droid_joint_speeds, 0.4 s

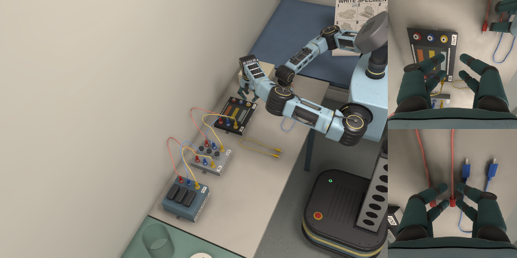R joints 65 33 -84 103 67 -89 -114, 426 -100 20, 0 -5 -100, -100 -5 1, 14, tips 19 -16 130, 19 14 130, -19 14 130, -19 -14 130. L joints 100 2 -112 55 -68 76 -127, 563 -1 135, 0 -5 -100, -100 -7 0, 26, tips 19 21 131, 19 -21 131, -19 -21 131, -19 21 131. Torso joints 683. Base. Camera 1 1263 1615, 38 -51 -77, -88 -45 -13

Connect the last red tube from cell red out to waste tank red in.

[-0.02, 0.00, -0.01, -0.02, -0.02, 0.02, -0.01, 0.84, 0.000, 0.000, 0.000, 0.000, 0.000, 0.000, 0.000, 0.000, 0.000, 0.000, 0.000, 0.000, 0.00, -0.01, 0.00, -0.02, 0.00, 0.00, -0.01, 0.77, 0.000, 0.000, 0.000, 0.000, 0.000, 0.000, 0.000, 0.000, 0.000, 0.000, 0.000, 0.000, 0.000, 0.000, 0.000, 0.000]
